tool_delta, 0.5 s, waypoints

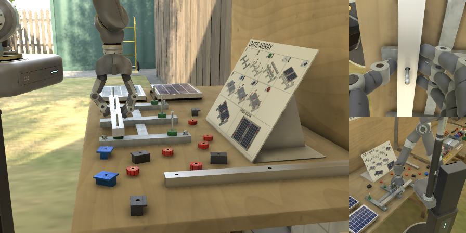R -191 294 1257, 0 100 2, 98 0 18, 33, tips 0 -30 175, 30 27 177, 0 27 178, -30 27 178. Base. Camera 348, 0 25 97, 100 1 0

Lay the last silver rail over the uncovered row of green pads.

R500500498500500500512t500494500i500506500m500506500r500506500 B500500500
